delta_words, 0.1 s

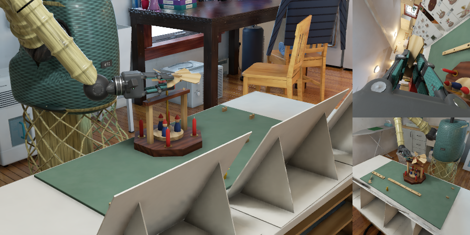R -38 451 1598, 97 -1 24, 1 100 -3, 20. Base. Camera 702, -1 34 94, 100 2 0

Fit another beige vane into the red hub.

R down 2 close 10
